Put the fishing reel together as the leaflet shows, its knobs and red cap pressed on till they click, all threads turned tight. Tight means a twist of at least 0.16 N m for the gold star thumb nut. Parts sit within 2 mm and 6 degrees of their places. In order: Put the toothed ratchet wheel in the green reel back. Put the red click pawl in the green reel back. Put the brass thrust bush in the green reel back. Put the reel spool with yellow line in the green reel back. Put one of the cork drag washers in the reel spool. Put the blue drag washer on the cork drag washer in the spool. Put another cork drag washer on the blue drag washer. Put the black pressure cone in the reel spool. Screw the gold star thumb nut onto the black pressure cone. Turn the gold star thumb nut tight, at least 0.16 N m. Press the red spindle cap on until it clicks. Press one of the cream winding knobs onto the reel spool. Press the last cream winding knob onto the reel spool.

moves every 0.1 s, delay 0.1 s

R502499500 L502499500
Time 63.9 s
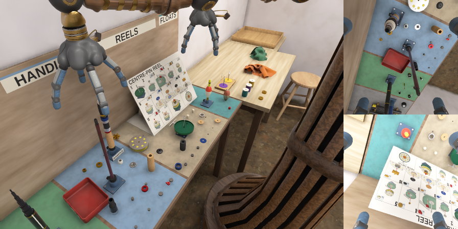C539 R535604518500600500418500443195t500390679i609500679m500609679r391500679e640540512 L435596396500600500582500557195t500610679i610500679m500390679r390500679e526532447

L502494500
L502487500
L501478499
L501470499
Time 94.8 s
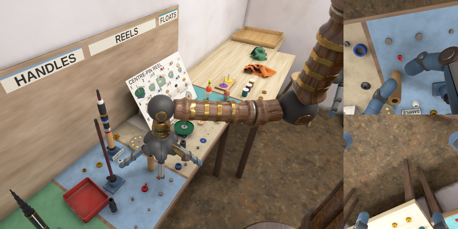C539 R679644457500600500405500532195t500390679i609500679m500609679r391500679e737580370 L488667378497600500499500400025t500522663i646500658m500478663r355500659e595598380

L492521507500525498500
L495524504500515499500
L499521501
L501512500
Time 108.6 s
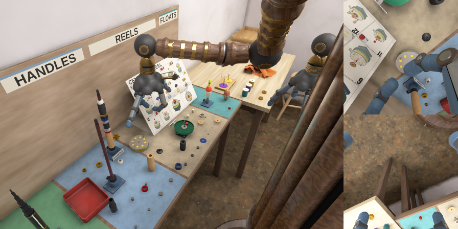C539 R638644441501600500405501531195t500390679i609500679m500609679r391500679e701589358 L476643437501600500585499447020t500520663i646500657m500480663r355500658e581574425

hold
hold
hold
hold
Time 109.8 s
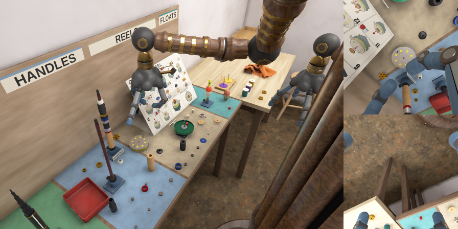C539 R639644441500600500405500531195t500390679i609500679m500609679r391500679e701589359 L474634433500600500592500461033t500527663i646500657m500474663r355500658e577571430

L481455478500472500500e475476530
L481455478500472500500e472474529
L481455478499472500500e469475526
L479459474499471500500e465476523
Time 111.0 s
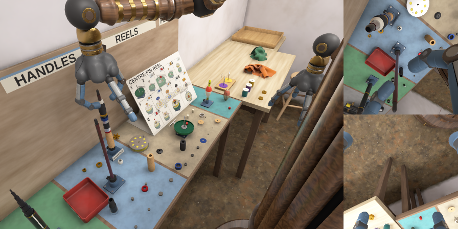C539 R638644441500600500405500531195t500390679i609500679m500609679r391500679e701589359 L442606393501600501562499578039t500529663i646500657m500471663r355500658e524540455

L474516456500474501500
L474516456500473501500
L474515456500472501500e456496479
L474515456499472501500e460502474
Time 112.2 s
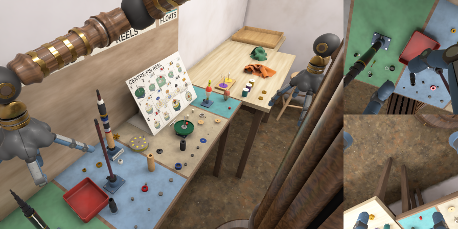C539 R639644441500600500405500531195t500390679i609500679m500609679r391500679e701589359 L404632343497600492439504579039t500529663i646500657m500471663r355500658e475540423

L484546516493482508500
L490548522493485508500
L492548524494487507500
L494546524495489507500
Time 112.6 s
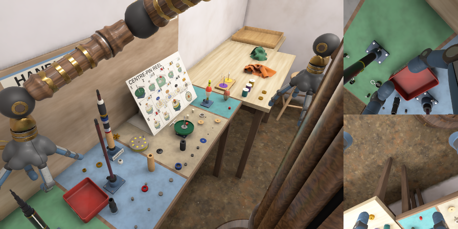C539 R639644441500600500405500531195t500390679i609500679m500609679r391500679e701589359 L395651348491597480417504556039t500529663i646500657m500471663r355500658e479548422

L495542521495491506500e513519496
L498532514497494505500e508514495
L499520508499497503500
L500509503
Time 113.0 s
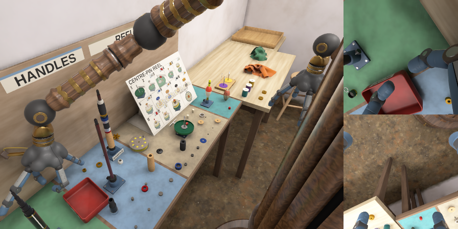C539 R638644441500600500405500531195t500390679i609500679m500609679r391500679e701589359 L392668356487595471410501543039t500529663i646500657m500471663r355500658e484555419

hold
hold
hold
L501508499
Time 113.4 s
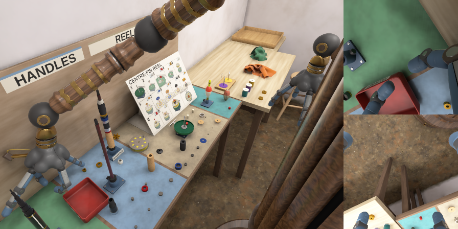C539 R639644441500600500405500531195t500390679i609500679m500609679r391500679e701589359 L392671357487595471409500542039t500529663i646500657m500471663r355500658e484557419

L501515499
L501515498
L500512499
L501508499500500501500
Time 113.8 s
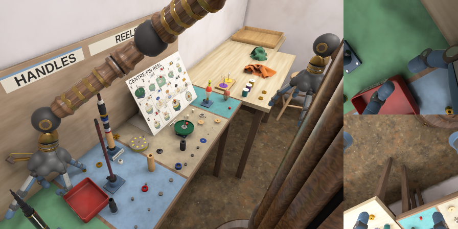C539 R639644441500600500405500531195t500390679i609500679m500609679r391500679e701589359 L392676357487595471409500542039t500529663i646500657m500471663r355500658e484559416

L501505498
L500503496r502500501
L498502493
L495501488
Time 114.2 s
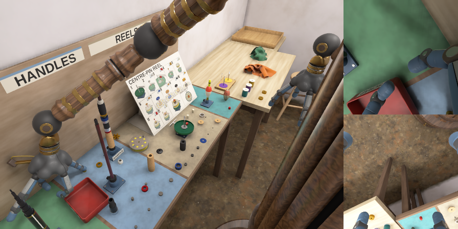C539 R639644441500600500405500531195t500390679i609500679m500609679r391500679e701589359 L392678356486595472409500542039t500529663i646500657m500471663r354500657e483560414

L493501484r504500503
L493501481r504500503e492501489
L493501481r497500497
L493501481r495500495
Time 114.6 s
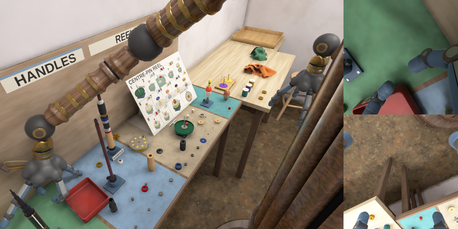C539 R639644441500600500405500531195t500390679i609500679m500609679r391500679e701589359 L389679351487595473409500542039t500529663i646500657m500471663r358500661e479559409

L493501481r495500494
L493500482r496500495
L493500481r502500501
L493500481r502500500
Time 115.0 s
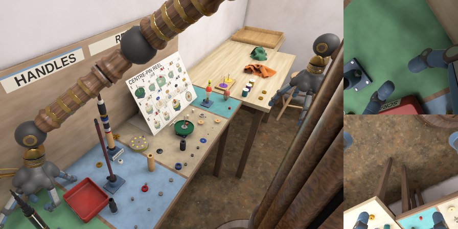C539 R639644441500600500405500531195t500390679i609500679m500609679r391500679e701589359 L385679344487595473409500542039t500529663i646500657m500471663r355500658e475560403

L493500481r502500500
L493500481r502500500
L493501482r494500492e493500485
L493501482r492499490e493500485
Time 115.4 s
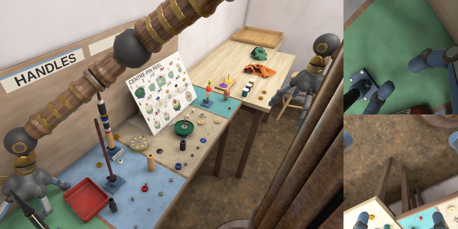C539 R639644441500600500405500531195t500390679i609500679m500609679r391500679e701589359 L382679338487595473409500542039t500529663i646500657m500471663r357500660e472560397

L493501481r492500489e494501485
L493500482r497500495
L492499483r496500494
L492499483r496500493
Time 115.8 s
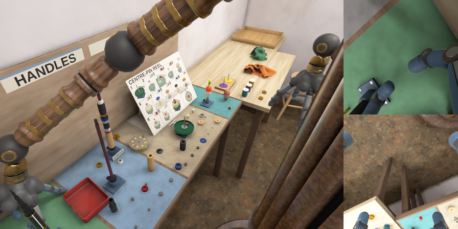C539 R638644441500600500405500531195t500390679i609500679m500609679r391500679e701589359 L378679329487595472409500542039t500529663i646500657m500471663r352500655e468559389

L493500482r495500492
L493499482r495500492
L493499482r494500491
L492499483r494500491
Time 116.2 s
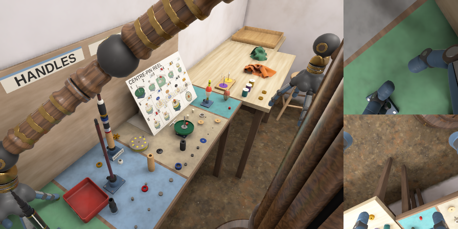C539 R639644441500600500405500531195t500390679i609500679m500609679r391500679e701589359 L375679323487595471409500542039t500529663i646500657m500471663r350500653e465558381

L493500483r494500491
L493499483r495500492
L493499484r496500493
L495499487r499500497
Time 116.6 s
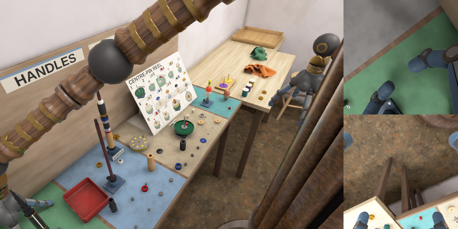C539 R639644441500600500405500531195t500390679i609500679m500609679r391500679e701589359 L371679315486595471409500542039t500529663i646500657m500471663r347500650e462558372

L498499492r505500505
L499496496r506500506
L500493498r505500505
L501489499r503500503
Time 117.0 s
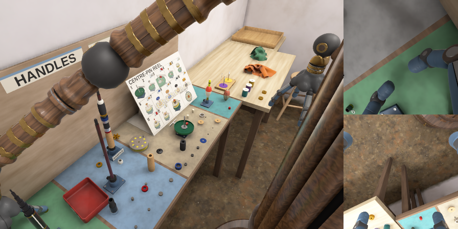C539 R639644441500600500405500531195t500390679i609500679m500609679r391500679e701589359 L370678312486595471409500542039t500529663i646500657m500471663r352500656e461557367

L501486499r499500499e497494515
L501489500r497500497
hold
hold
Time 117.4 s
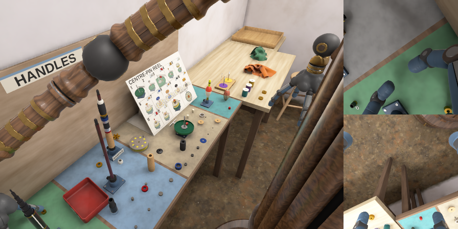C539 R639644441500600500405500531195t500390679i609500679m500609679r391500679e701589359 L369674312486595471409499542039t500529663i646500657m500471663r357500660e460555372

Lr496500496
L501499499t500497500m500503500r497500497
L502498505502497500500t500495500m500505500
L504497511504493500500t500495500m500505500
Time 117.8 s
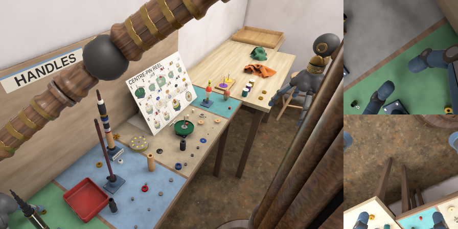C539 R639644441500600500405500531195t500390679i609500679m500609679r391500679e701589359 L370674312486595471409500542038t500529663i646500657m500471663r357500660e460555373

L506497519506489501500t500499499m500502499r497500497
L509500526508487500500t500496498i497500503m500506497r498500498
L514503532510488498500t500499499i500500501m500502499r497500497
L519505535511492496500t500495498i496500504m500506497r499500499e501495514
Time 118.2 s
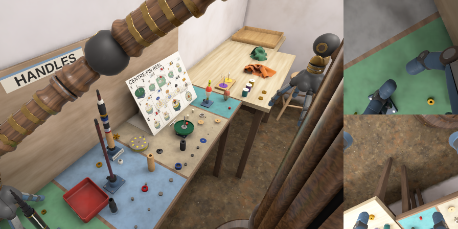C539 R639644441500600500405500531195t500390679i609500679m500609679r391500679e701589359 L372674320489597477404496528029t500524662i645500658m500476662r358500661e460554377

L522507534510502495500t500493496i493500506m500510494r502500502e501496515
L523508530509510494500t500500501i501500499m500501500r495500496
L519508525508514495500m500496504r495500496
L512508522507515496500i505500496r494500495
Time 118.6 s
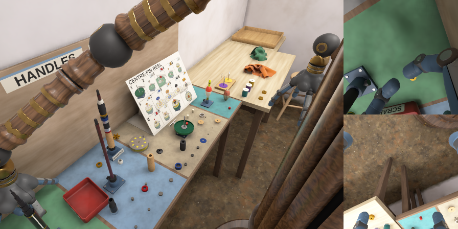C539 R639644441500600500405500531195t500390679i609500679m500609679r391500679e701589359 L381677335496600491404498528015t500518659i640500663m500484658r360500663e462552385

L507509516506512497500i505500496
L504509509504508498500i503500497
L502506503502504499500
hold
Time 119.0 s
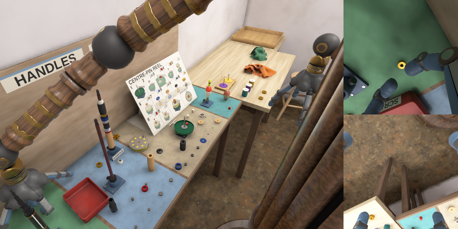C539 R639644441500600500405500531195t500390679i609500679m500609679r391500679e701589359 L384681344499600500411500545025t500522662i645500659m500478663r354500658e462554384

Li503500497
hold
L501500500
L501504500
L501509499
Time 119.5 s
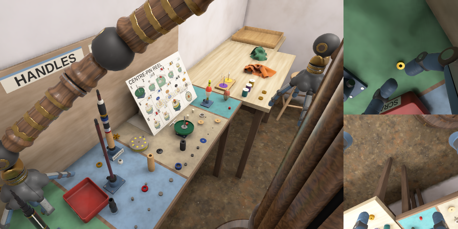C539 R639644441500600500405500531195t500390679i609500679m500609679r391500679e701589359 L385682344500600500411500546025t500522662i643500660m500478663r354500657e462554384

L501515499
L500517498500500500500
L500513499
L501508499
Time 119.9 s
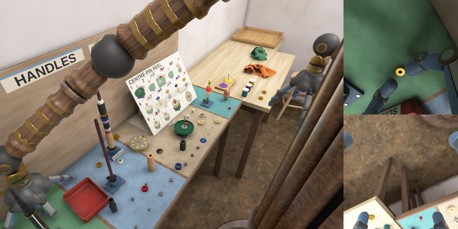C539 R639644441500600500405500531195t500390679i609500679m500609679r391500679e701589359 L385688344500600500411500546025t500522662i643500660m500478663r354500657e463557377

hold
L501500500
hold
Lm500499500
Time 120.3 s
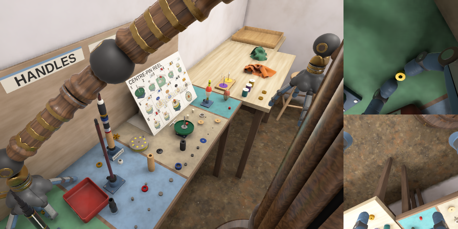C539 R639644441500600500405500531195t500390679i609500679m500609679r391500679e701589359 L385690344500600500411500546024t500522662i643500660m500478663r354500657e463558374

Lt500498500i503500498m500502500
L501500499t500496500m500505500
L501501499
Lt500496501m500504501
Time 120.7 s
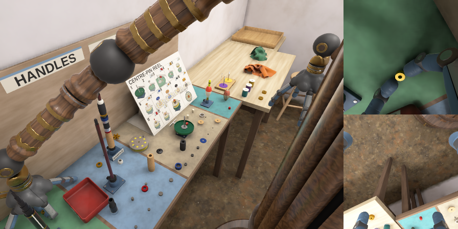C539 R639644441500600500405500531195t500390679i609500679m500609679r391500679e701589359 L385690344500600500411500546019t500519662i645500658m500481662r354500657e463558374

L501501499t500496501m500504501
Lt500496501m500504501
Lt500501500m500501500
Lt500499498i496500503m500503497r502500502
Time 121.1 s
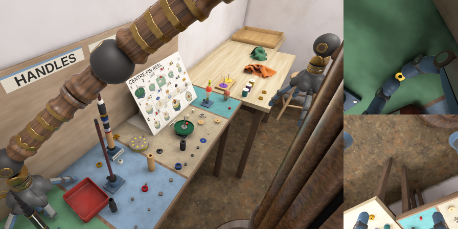C539 R639644441500600500405500531195t500390679i609500679m500609679r391500679e701589359 L384690344500600500411500546012t500516663i646500657m500484663r354500657e463558374

Li492500506m500504496r507500506
Lt500497499i492500506m500504498r508500507
Li492500506r508500507
Li493500505r508500506
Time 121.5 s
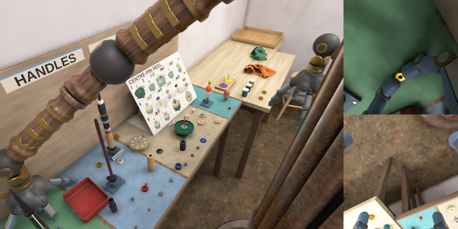C539 R639644441500600500405500531195t500390679i609500679m500609679r391500679e701589359 L384691344500600500411500546011t500516662i639500662m500485661r359500662e463559373

Li492500505
L501499499
Li493500505r508500506
L502499499
L502497499t500497498m501504497r508500506
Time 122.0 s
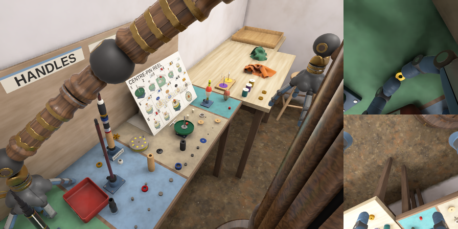C539 R639644441500600500405500531195t500390679i609500679m500609679r391500679e701589359 L384690344500600500411500546011t500516662i635500665m500485662r363500665e463558374

L502494499i493500504r505500504
L501487499i493500505r503500502
L502480499500501500500
L507472501500504500500i495500503m500504498
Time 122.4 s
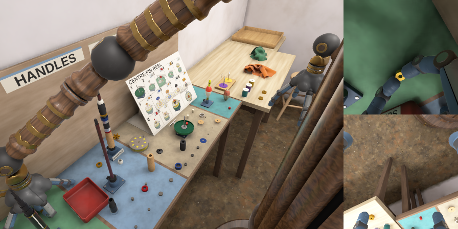C539 R638644441500600500405500531195t500390679i609500679m500609679r391500679e701589359 L385687344500600500411500546011t500516662i629500669m500485662r369500670e463557378

L514466502500506500500i493500504
L520461504500511500500e507485546
L525458504500515499500e510484545
L526456503499522499500e513488541
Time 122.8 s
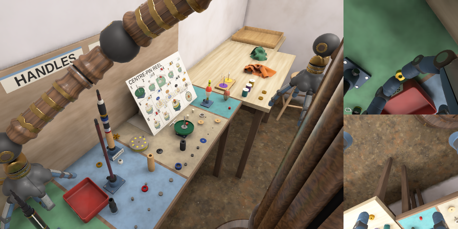C539 R639644441500600500405500531195t500390679i609500679m500609679r391500679e701589359 L390674345499600500416499555011t500515662i623500673m500485662r372500671e466552396

L528457500499528499500e516493536
L533462498500528498500e518497531
L538467498500526498500e521501528
L544473500500520499500e525502528
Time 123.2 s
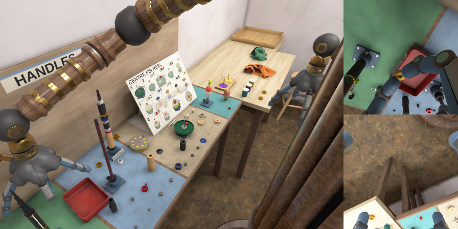C539 R639644441500600500405500531195t500390679i609500679m500609679r391500679e701589359 L402655346499600500442499581011t500515662i621500674m500485662r372500671e473548414

L548478502500513499500e527503528
L551482503500507498500e527503526
L551483503500503498500e527501524
L551484501500497499500e524496523
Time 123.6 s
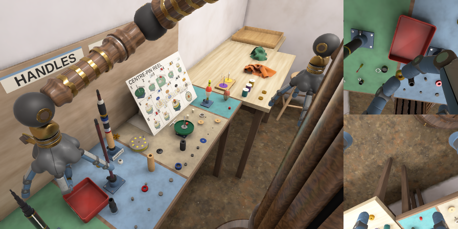C539 R639644441500600500405500531195t500390679i609500679m500609679r391500679e701589359 L419646347498600500461500592011t500515662i621500674m500485662r372500671e485549427

L551484499501491499500
L551483497501482498500
L550483496500475498500
L550483499500472498500
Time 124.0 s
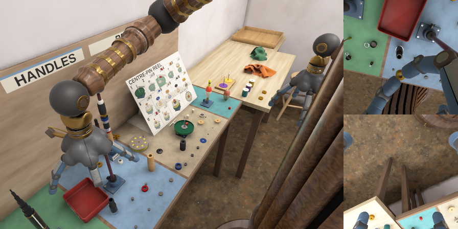C539 R639644441500600500405500531195t500390679i609500679m500609679r391500679e701589359 L444638348498600500449499586011t500515662i621500674m500485662r372500671e494546437

L548483506501472498500e505470522
L538485521501478499500e513466527
L526488537500487499500e527465532
L516491547500494498500
